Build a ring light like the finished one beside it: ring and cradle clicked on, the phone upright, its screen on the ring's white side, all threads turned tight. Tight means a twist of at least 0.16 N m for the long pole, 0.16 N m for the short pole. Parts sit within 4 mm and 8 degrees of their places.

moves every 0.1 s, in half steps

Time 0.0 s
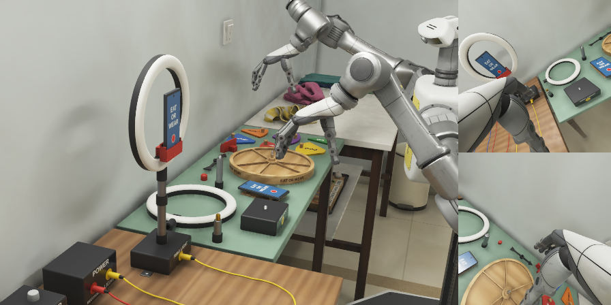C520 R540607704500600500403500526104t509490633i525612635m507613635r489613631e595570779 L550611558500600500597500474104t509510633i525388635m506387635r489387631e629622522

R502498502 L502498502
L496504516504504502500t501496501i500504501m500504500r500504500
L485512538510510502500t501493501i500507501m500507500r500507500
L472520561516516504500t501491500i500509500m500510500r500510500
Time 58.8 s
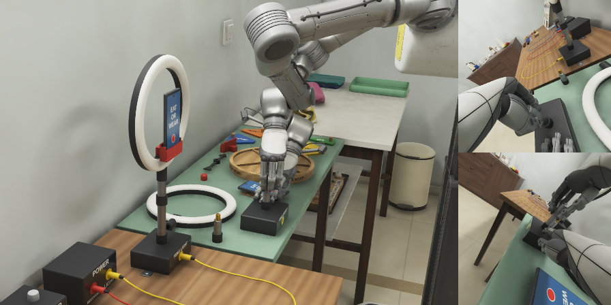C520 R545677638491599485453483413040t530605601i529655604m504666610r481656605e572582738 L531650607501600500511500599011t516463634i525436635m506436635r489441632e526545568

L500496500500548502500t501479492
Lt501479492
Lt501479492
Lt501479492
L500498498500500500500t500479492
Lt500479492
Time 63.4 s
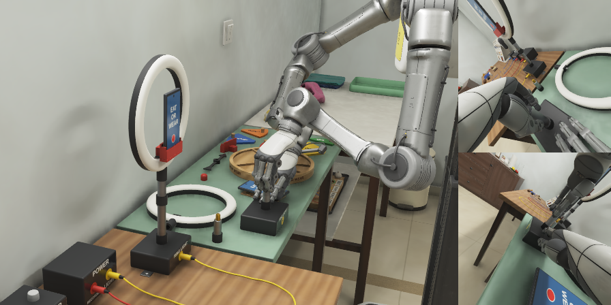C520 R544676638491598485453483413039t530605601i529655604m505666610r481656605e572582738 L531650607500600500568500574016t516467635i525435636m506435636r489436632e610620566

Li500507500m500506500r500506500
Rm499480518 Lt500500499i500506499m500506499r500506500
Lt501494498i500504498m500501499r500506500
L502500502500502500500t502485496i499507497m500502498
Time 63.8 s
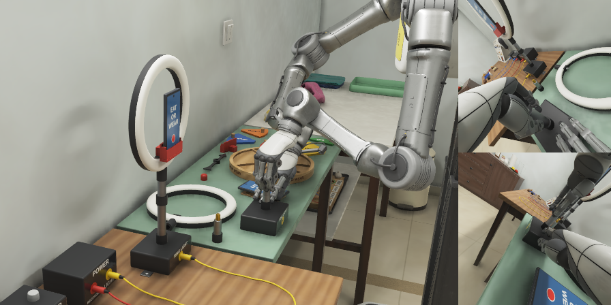C520 R544677638491598485453483413039t530605601i529655604m505666610r481656605e572582738 L531650607500600500568500573014t515468634i525438636m506438635r489443632e610620566

L502498504500514500500t502477494i498511496m500504498e495492478
L502498502500532500500t503476492i498513495m500506497
Rm498480518 L498498500500562500500t502478493i497514495m500507497
L498498500500592500500t502478493e493438374
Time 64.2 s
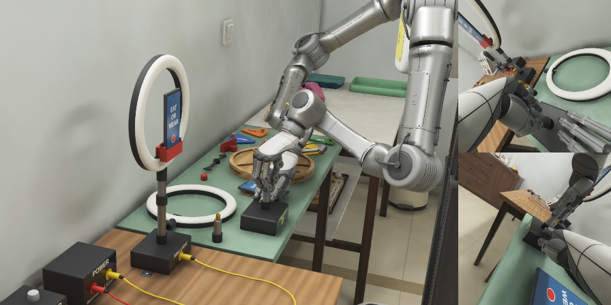C520 R545677638491598485453483413039t530605601i529655604m505666610r481656605e572582738 L531650607500600499588500548011t516466634i525439636m506438635r489444632e609617557

L498498502502608500500t502478492
L500498502502612500500t502477492e468392355
Rm499479517 L500498502502612500500t502477492i498513495
L500498502502614498500t502477492
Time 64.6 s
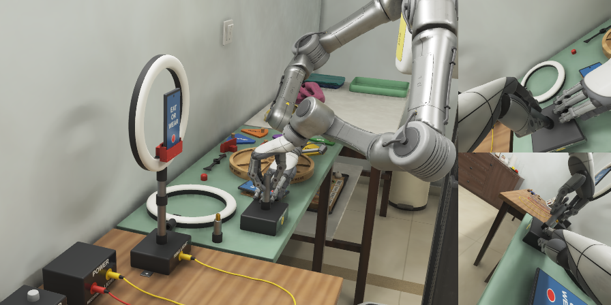C520 R545676638491598485453483413039t530605601i529655604m504665610r481656605e572582738 L531650607500600498596499471011t516466634i525439636m506438635r489444632e603596529

L500498504502614498500t502477492
Rm500479517 L502498504502612498500t502477492e392350439
Rm500478518 L502498504504606498500t502477492
Rm500478518 L502498502504598498500t502477492
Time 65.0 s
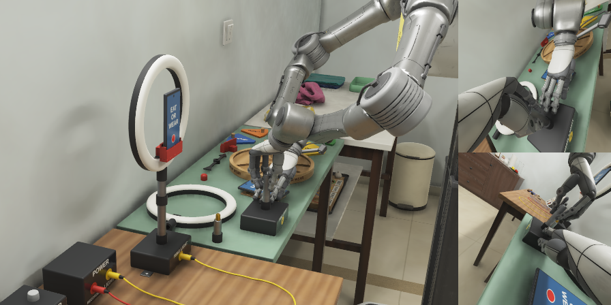C520 R544676638491598485453483413039t530605601i529655604m505664610r481656605e572582738 L531650608500600499547499412011t516466634i525439636m506439635r489444632e582568516

L502498502502590498500t502477492e377380519
Rm499478519 L500498502502580498500t502477492
L500498500500574498500t502477492e384404555
Rm499478519 L498498500500570498500t502477492
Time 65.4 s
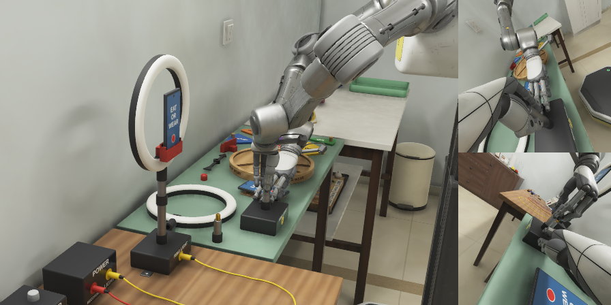C520 R544677638491598485453483413039t530605601i529655604m505665610r481656605e572582738 L531650607499600499492499400011t516465634i525438636m506438635r489444632e559545522

Rm499480518 L500498500498570498500t502478492
L502498502498580498500t502478493
Rm499480518 L502498502500598498500t501479493
R506510504 L502496502500610498500t501479493
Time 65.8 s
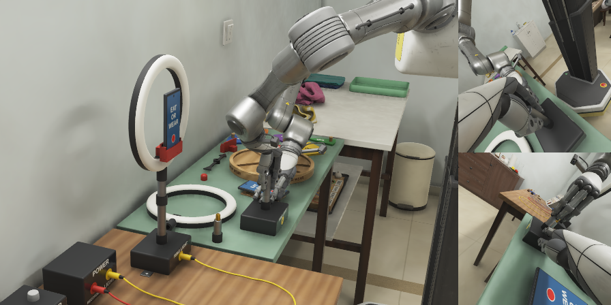C520 R544677638491598485453483413039t530605601i529655604m505666610r481656605e572582738 L532650607499600500436500423011t516465634i525438636m506438635r489444632e548543531

L502498502498614498500t501478493e442526574
L502498502498614498500t501478493
L504496502498614498500t501478493e446516583
L504498502498614498500t501478493
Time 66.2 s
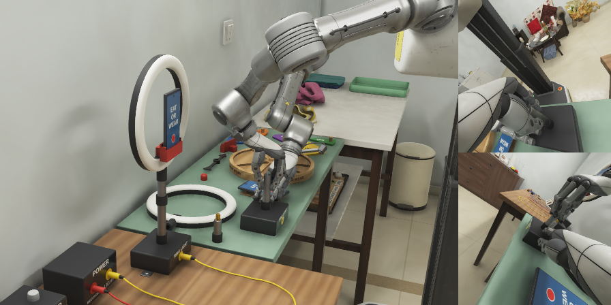C520 R544676638491598485453483413039t530605601i529655604m505665610r481656605e572582738 L532650607500600501400500493011t516465635i525438636m506438635r489444632e537547545

L502498502496614500500t501478492e456506579
R506512504 L502496500498614500500t501478492
L502496500498614500500t501478492
L502498500498614500500t501478492e474500557
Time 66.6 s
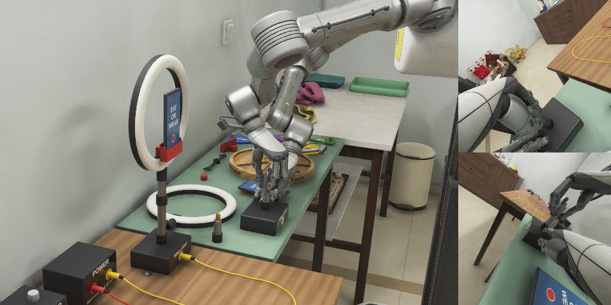C520 R544676638491598485453483413039t530605601i529655604m505665610r481656605e572583738 L531650607500600501426500567011t516465634i525438636m506438635r489444632e530548559

L502498500498614500500t501478492e475488555
L500496500498614500500t501478493
L500496500498612502500t501478493e485488536
Rm498481518 L502496500498598502500t501478492
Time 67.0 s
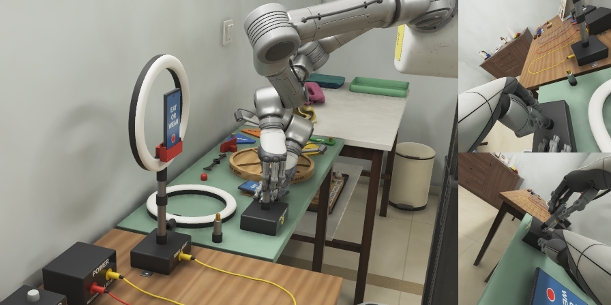C520 R544676638491598485453483413039t530605601i529655604m505666610r481656605e572582738 L531650607500600500496500600011t516466635i525439636m506438635r489444632e526545567

L502496500500578500500t501477492
Rm498481517 L502496500500548500500t501477492
Rm498482517 L502496500500522502500t501478493
Lt501478493
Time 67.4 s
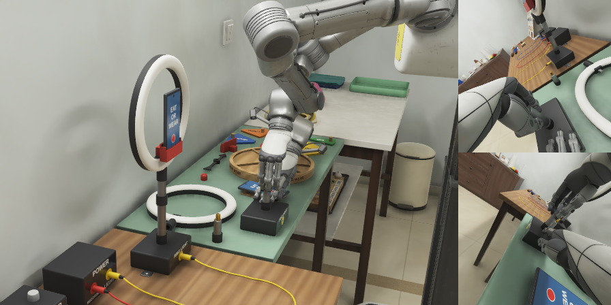C520 R545676638491598485453483413040t530605601i529655604m505666610r481656605e572582738 L531650607500600500525500597011t516466634i525438636m506438635r489444632e526544568

Rm498482516 Lt501478492
R504510504 Lt501479493i498513495
Rm498482516 L502496502500498500500t500490497i499506498m500503499
Rm498481516 L502496502500492500500t500501500i499500500m500501500
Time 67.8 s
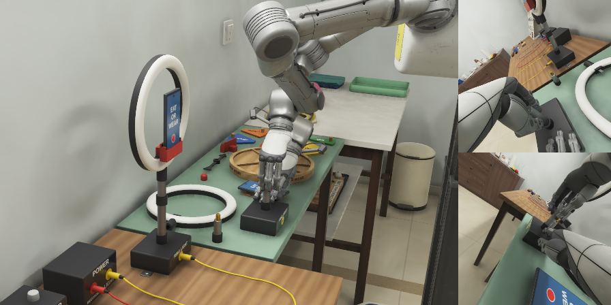C520 R545676638491599485453483413039t530605601i529655604m505666610r481656605e572582738 L531650607500600500524500597012t516466634i525438636m506438636r489444632e526544568

L502496502500486500500i500499500m500499500r500499500
L502498504500480500500
L502498506500456500500t500500499i500500499m500499500r500498500
Rm498481517 L502498504500424500500t500501500i499499500m500499500r500498500
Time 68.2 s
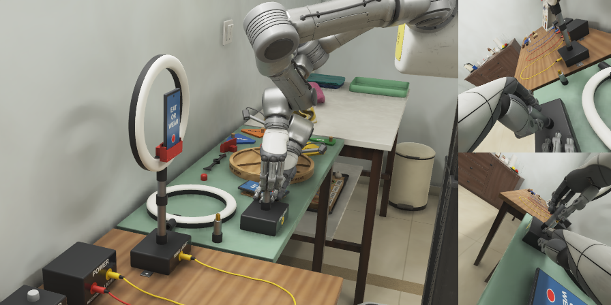C520 R545676638491599485453483413039t530605601i529655604m505665610r481656605e572582738 L531650607500600500499500600016t516467634i525435636m506435636r489443632e526545568

L502498502500402500500t499505500i499495499m500495499r500494500
L502498502500396500500t499507500i499490499m500491498r500490499
L502498502500396500500t499504500i500490499m500492499r500490499
L502498500500396500500t500497500i500498500m500499500r500492500
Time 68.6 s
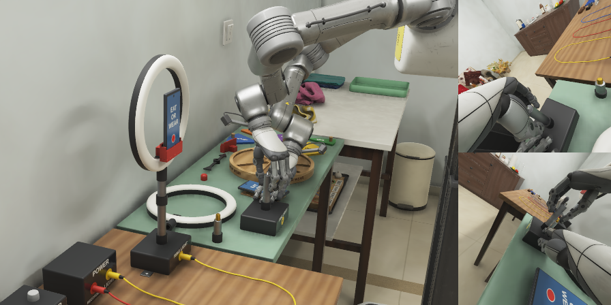C520 R545676638491599485453483413039t530605601i529655604m505666610r481656605e572582738 L532650607499600500432500573031t515473634i524425635m506427635r489432631e528546564

L502500500500408500500t501492500i500504500m500504501r500504501
L500500500500428498500i500504500r500504501e513498470
L500498500500456498500t501494500i500505500m500505500r500505500
L500498500500480500500t501495500i500504500m500506500r500505500
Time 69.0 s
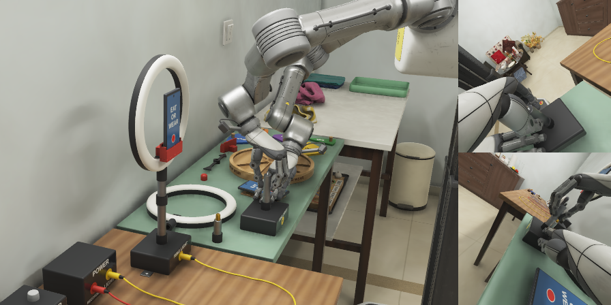C520 R544676638491599485453483413039t530605601i529655604m505665610r481656605e572582738 L531650607500600499407501536018t516466635i524431635m506433635r489436632e531546557

Lt500501500i500504500m500506500r500506500
Rm497481517 Li500505500m500505500r500506500
Lt501497499i500501500m500501499r500500499
Lt503477493i499508497m500504498
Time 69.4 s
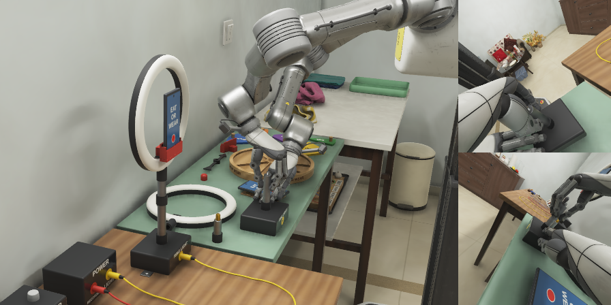C520 R545676638491599485453483413039t530605601i529655604m504666610r481656605e572582738 L532650607500600499406500535014t516466635i525434636m506437635r489441631e531546557

Lt505462484i498516493m500508496r500498500
L502498502t506456477i497522490m499512494
Lt507454473i497525488m499514493
L504498500500510500500t506455474i497526488
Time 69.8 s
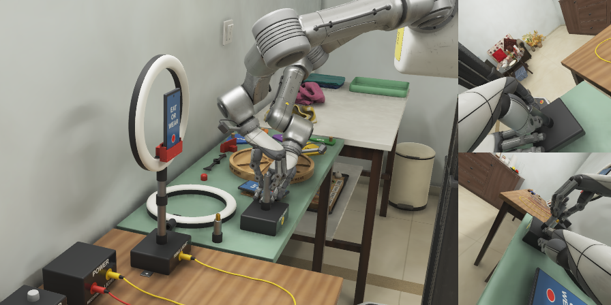C520 R544676638491599485454483413039t530605601i529655604m505666610r481656605e572582738 L531650607500600499407500536010t517461634i520433635m505437635r489440631e531546557

L506498500500526500500t506456474i499527487m500514493
Rm498482517 L506498502500534500500t506456475i502529487
L506498502500532500500t505456475i499528487
L506498500500530500500t505457475i496526488
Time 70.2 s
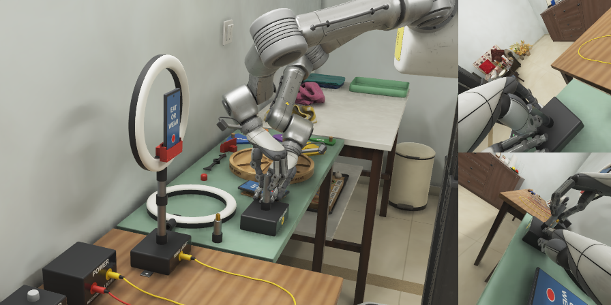C520 R544676638491599485453483413040t530605601i529655604m505666610r481656605e572582738 L531650607500600500416500555010t517461634i523433635m505437635r489440631e530547559

L506498500500530500500t505457475
L506498500498532500500t505456475i499528487
L506498502498532500500t505457475
L506498500500530500500t505457475
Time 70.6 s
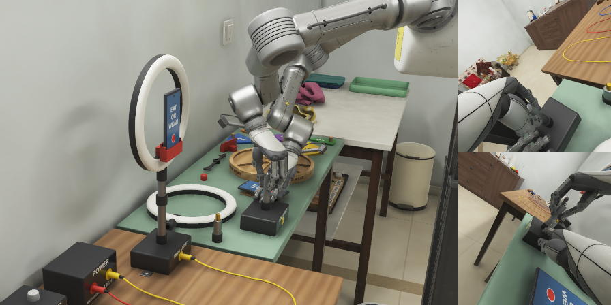C520 R545676638491599485453483413040t530605601i529655604m505666610r481656605e572582738 L531650608500600499430500571009t517461633i525434635m505437635r489440631e528547562

Rm497481517 L506498500500530500500t504457475i497527487
L506498500500530500500t504457476
L506498500500532500500t504457475
L506498500500532500500t504457475e492492518
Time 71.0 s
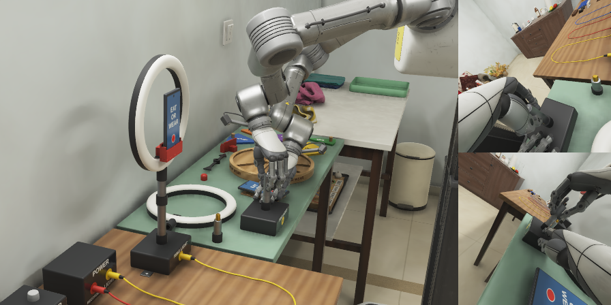C520 R545676638491599485453483413039t530605601i529655604m505666610r481656605e572582738 L531650608500600500445500584009t517461633i524433635m504437635r489440631e528547564

L506498500498532500500t504457475
L506498500498532502500t503457476
Rm496482516 L506498498500532500500t503458476
L506498496500526500500t503458476i498529486
